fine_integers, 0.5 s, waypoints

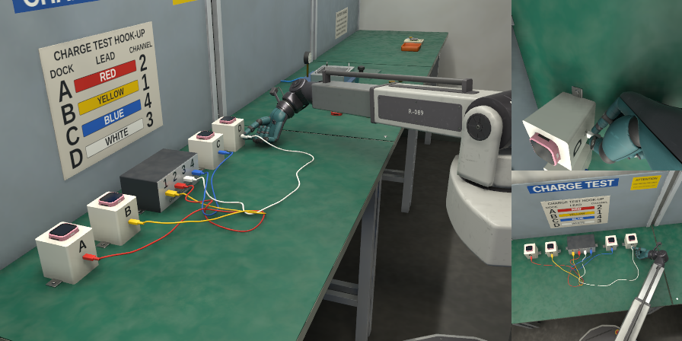R 677 -437 46, 74 67 1, 7 -6 -100, 0, tips 12 44 121, 16 60 122, 6 33 71, -8 29 64, -17 31 57. Base. Camera 392 1086 590, 16 -90 -40, -99 -15 -3
67721,-43695,4642,-14919,5864,-7296,0,1198,4424,12118,1597,6041,12191,613,3307,7058,-781,2886,6443,-1683,3059,5654,0,0,0

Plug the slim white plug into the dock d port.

68714,-43541,4731,-14767,6113,-7660,0,1995,7426,10316,2297,2744,10691,664,3301,6978,-861,2911,6289,-1612,3063,5740,-11,-60,2
